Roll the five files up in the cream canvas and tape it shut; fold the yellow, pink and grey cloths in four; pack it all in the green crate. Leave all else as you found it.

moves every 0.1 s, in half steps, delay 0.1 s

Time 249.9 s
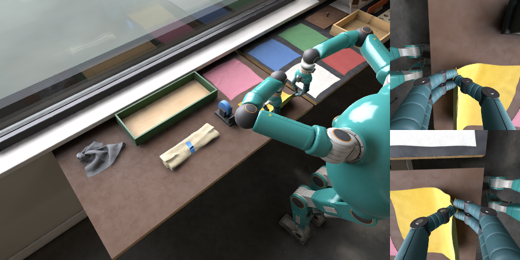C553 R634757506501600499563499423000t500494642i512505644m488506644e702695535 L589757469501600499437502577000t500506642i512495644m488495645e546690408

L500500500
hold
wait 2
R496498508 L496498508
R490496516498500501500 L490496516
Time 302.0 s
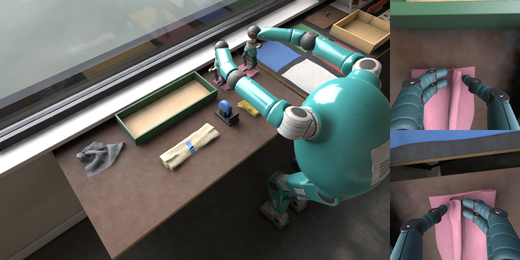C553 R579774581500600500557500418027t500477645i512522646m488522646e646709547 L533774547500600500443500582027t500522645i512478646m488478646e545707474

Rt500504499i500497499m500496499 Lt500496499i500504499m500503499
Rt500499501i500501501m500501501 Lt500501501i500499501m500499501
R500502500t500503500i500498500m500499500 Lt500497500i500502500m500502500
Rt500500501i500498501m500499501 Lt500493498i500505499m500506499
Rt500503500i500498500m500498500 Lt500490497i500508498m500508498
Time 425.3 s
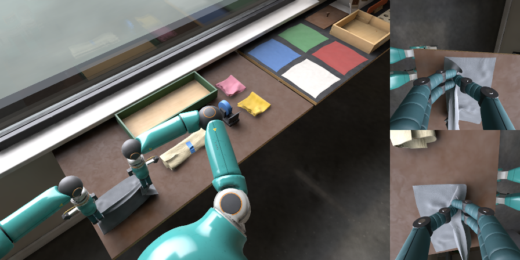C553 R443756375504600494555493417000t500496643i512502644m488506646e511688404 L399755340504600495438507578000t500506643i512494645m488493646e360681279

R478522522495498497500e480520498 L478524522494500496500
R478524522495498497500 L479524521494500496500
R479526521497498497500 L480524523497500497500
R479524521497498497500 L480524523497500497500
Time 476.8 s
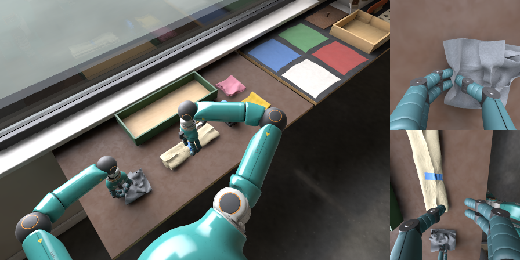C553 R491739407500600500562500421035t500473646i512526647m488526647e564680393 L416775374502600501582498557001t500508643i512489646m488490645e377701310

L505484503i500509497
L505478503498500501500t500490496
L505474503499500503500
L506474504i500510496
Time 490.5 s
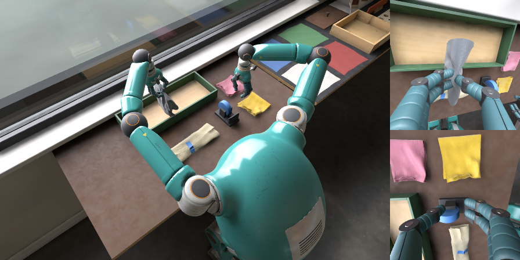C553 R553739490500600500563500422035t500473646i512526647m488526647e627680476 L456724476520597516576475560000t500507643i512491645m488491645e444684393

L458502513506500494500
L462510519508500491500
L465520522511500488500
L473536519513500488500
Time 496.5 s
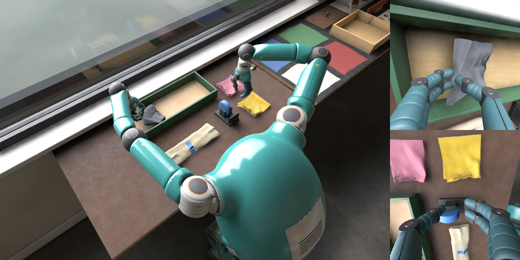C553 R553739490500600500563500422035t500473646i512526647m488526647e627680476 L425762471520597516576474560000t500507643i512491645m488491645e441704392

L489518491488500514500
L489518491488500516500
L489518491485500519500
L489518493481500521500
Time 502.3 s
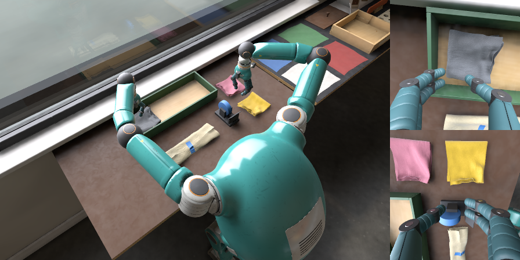C553 R555740495500600500570500429035t500473646i512526647m488526647e627681477 L423752462497600498574503567038t500528646i512473647m488473647e438695389

R510506558502468499500 L518476471501478497500t500503500i500497500m500497500
R509508556502466499500 L520478471501478497500t500504500i500496500m500496500
R509508554500464500500t500501500i500499500m500499500 L520480471499478498500
R508508550500464500500 L520484471499480498500t500504500i500496500m500496500
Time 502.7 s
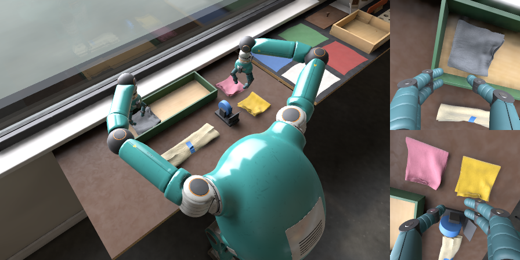C553 R557741507500600500585500448035t500473646i512525647m488525647e625682478 L427747456499600499563501578045t500532646i512470647m488470647e432691381

R506510546502466499500 L522488472501480497500e483482468
R505510542503468501500 L524494471501476497500t500505500i500495500m500495500
R504510539503470501500 L524498471499474498500t500503500
R503512537500474500500 L525500473499472498500t500505500i500495500m500495500
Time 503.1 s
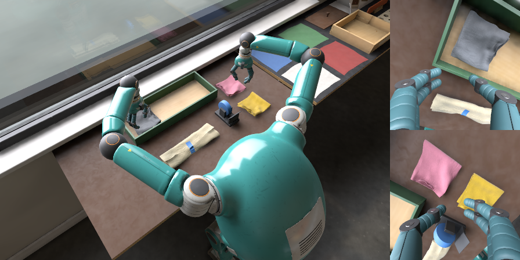C553 R559743518500600500596500472033t500474646i512525647m488525647e623684480 L432744449500600500549500587053t500536646i512466647m488466647e428688374

R501514535500476500500 L527500472500470500500
R501514535500476500500 L527500472500468500500t500506500i500494500m500495500
R503514535501476502500 L527500472497470499500t500503500i500496500
R503516535501476502500 L526500471497470499500t500505500i500494500m500494500
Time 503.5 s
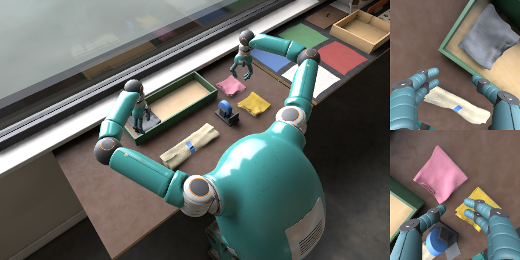C553 R559746526500600499600500491033t500474646i512525647m488525647e619686482 L437744443500600501528499596063t500541646i512461647m488461647e425687368

R503516535502476499500 L528500470500470500500
R502518531502476499500e483502505 L529500472500470500500t500506500i500495500m500494500
R502520531501476502500 L529500472499468498500
R502518531501476502500 L528500470499468498500t500506500i500495500m500495500
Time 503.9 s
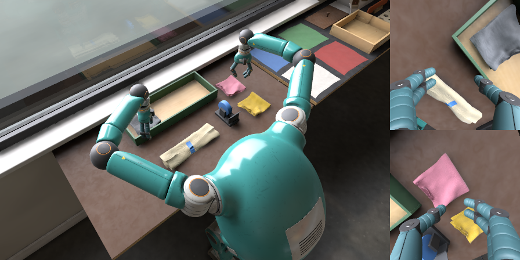C553 R560750533500600499600501509033t500474646i512525647m488525647e615688483 L443744437499600500505500600074t500546646i512455647m488455647e424685364

R502522527500476500500 L528500470497470499500m500496500
R500522525500476500500 L528500470497470499500t500505500i500494500m500495500
R500522525501478502500 L528502470498470501500
R499524523503478501500 L529502467500470500500t500505500i500494500m500495500
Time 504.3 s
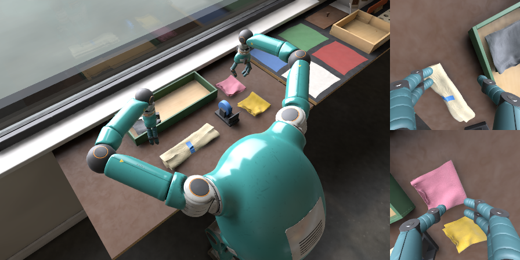C553 R560754539499600499596501528033t500474646i512525647m488525647e611691485 L450745430500600500482500598085t500552646i512450647m488450647e422684359

R498524521502476499500 L529502467500468500500t500503500i500497500
R498524520500476500500 L529502467499468498500t500505500i500495500m500494500
R497526518501476502500 L530502469497470499500t500503500i500497500m500497500
R499526515501478502500 L529502472498472501500t500505499i500495499m500495499
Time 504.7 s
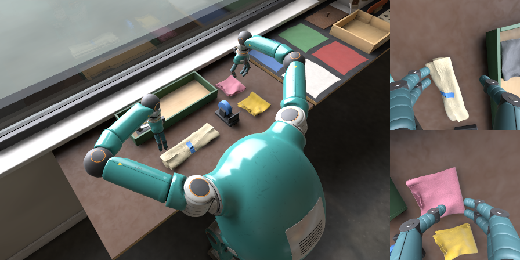C553 R560759544499600499590502544033t500474646i512525647m488525647e607694487 L456745423500600500459500591095t500557646i512445647m488444647e422683355

R497524511500480500500 L527502472500474500500
R496520508500484500500 L520502477499478498500t500504500i500496500m500496500e501488489
R497514505500488500500 L513502483499484498500i500497500e502488493
R501508502 L508500491e501496497
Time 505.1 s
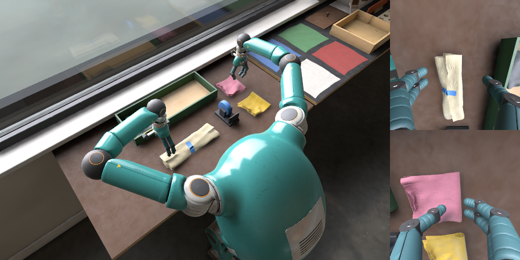C553 R559765547498600498582503557033t500474646i512525647m488525647e604697488 L461746417500600500442500581105t500562645i512440647m488440646e421681353

R500502500 L503500497e499500498
Le500500500
hold
hold
R500504500
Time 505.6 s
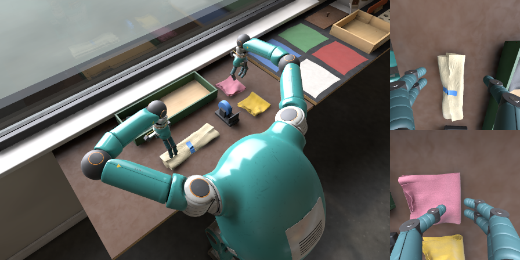C553 R559766547498600498580503560033t500474646i512525647m488525647e603698488 L462746416500600500439500579108t500563646i512438647m488438647e421680353

R500508500
R499512498
R499516498
R499518498
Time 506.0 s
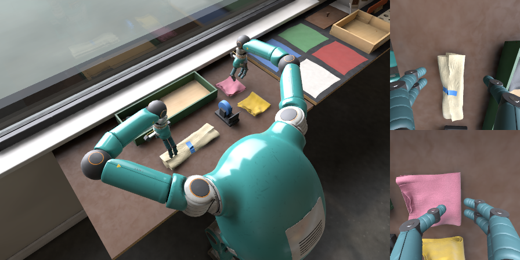C553 R559768547498600498580503559033t500474646i512525647m488525647e603699488 L462746416500600500439500579108t500563646i512438647m488438647e421680353

R501520497
R501518497
R500516500
R500512500499502503500
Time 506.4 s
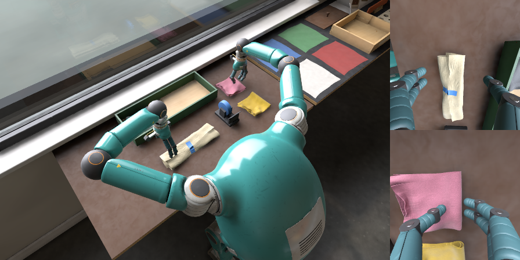C553 R559772547498600498580503559033t500474646i512525647m488525647e603700488 L462746416500600500439500579108t500563646i512438647m488438647e421681353

R502510499
R502506499500500500500
hold
hold
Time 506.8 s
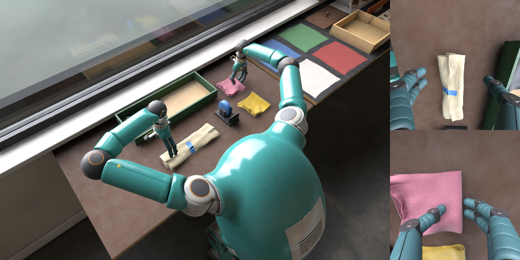C553 R560773546497600498581503559033t500474646i512525647m488525647e603702488 L462746416500600500439500579108t500563646i512438647m488438647e421680353

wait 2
R500504500
R500506500
R500508500
R500508500
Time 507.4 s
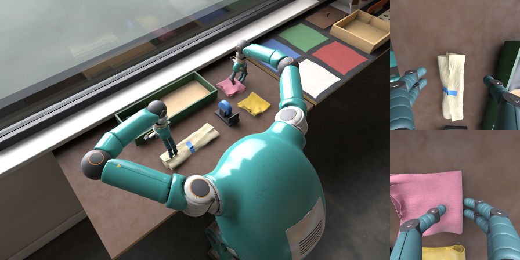C553 R559774546497600498581503559033t500474646i512525647m488525647e603702488 L462746416500600500439500579108t500563646i512438647m488438647e421681353

R500508500
R500508500
R500508500
Rm500499500
Ri500499500
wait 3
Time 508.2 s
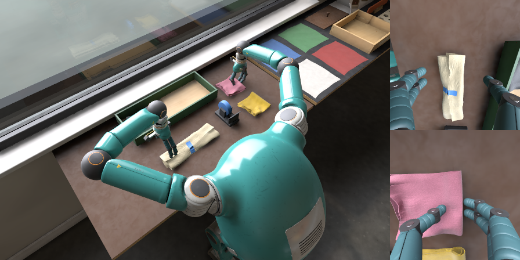C553 R559775546497600498581504559032t500475646i512524647m488524647e603702488 L462746416500600500439500579108t500563646i512438647m488438647e421681353

hold
Rt500503499i500498499m500498499
R497506499t500506498i500496499m500495499
R497506497t500510497i500493498m500493498
R497506499t500513496i500490497m500490497
R499504498t500512496i500490497m500491497
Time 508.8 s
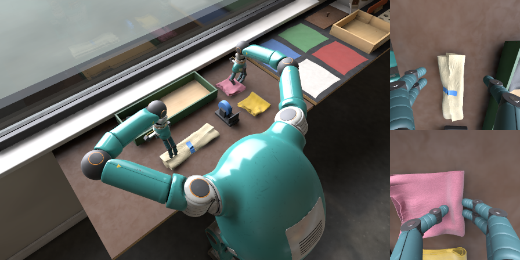C553 R559775546497600498581504559020t500481643i512519645m488519645e603702488 L462746416500600500439500579108t500563646i512438647m488438647e421681353

R499504498t500509497m500492498
R497504497t500506499i500494499m500493499
R495504497
R497506497t500505499i500495499m500496499
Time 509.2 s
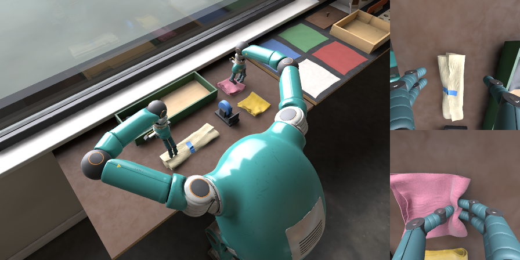C553 R558776546497600498581503559004t500490641i512512644m488512644e603703488 L462746416500600500439500580108t500563646i512438647m488438647e421680353

R497506497t500504499i500495499m500496499
Rt500502500i500496500m500497500
Rt500500501i500497500m500498500
Ri500498500m500498500
Rt500498502i500499501m500499501
Rt500497502i500500501m500500501
Rt500496502i500501501m500501501
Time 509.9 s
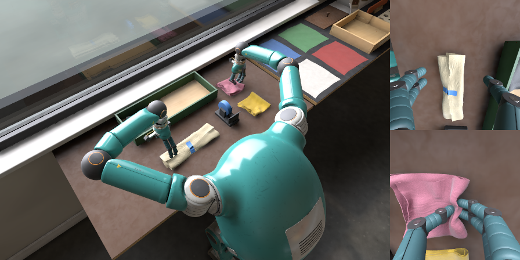C553 R558775545497600498581503559005t500490642i512512645m488512645e603702488 L462746416500600500439500579108t500563646i512438647m488438647e421680353

Rt500496502
R497508499t500500501i500498500m500498500
R497506497t500505499i500494498m500495498
R495504497t500509497i500491497m500491497
Ri500491497
R497504497t500508497i500491497m500491497
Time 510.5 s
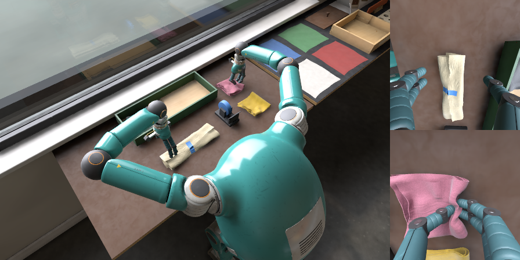C553 R557775545497600498581503559002t500492642i512511645m488512645e603702488 L462746416500600500439500579108t500563646i512438647m488438647e421681353

Rm500490497
hold
R500504500i500491497
Rt500509496
hold
Rm500490496
R500498500
R497494499
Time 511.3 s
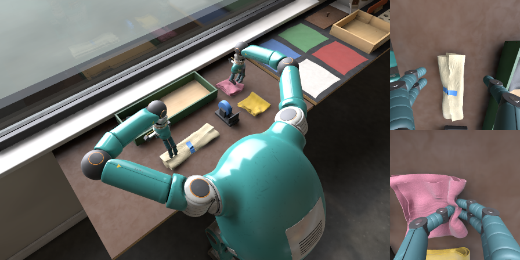C553 R557775545497600498581503559001t500492643i512510645m488511646e603702488 L462746416500600500439500579108t500563646i512438647m488438647e421680353

R497486497501500497500
R497478497i500492497
R495472497502500499500t500510496
R492470496502500499500
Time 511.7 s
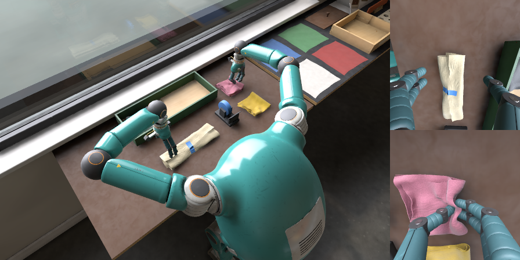C553 R557772544498600499581502559000t500492643i512508645m488509645e603701488 L462746416500600500439500579108t500563646i512438647m488438647e421680353

R491468492501500497500i500493497
R489468491t500509496i500492497m500493498
R487470492
R489470491
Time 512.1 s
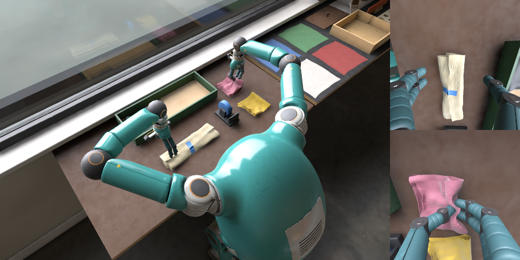C553 R555765543500600500581501559000t500493643i512508645m488507645e604697488 L462746416500600500439500579108t500563646i512438647m488438647e421680353

R489470491t500510496
R487470492m500493497
R486472490i500491497m500492497
R486472488t500510495
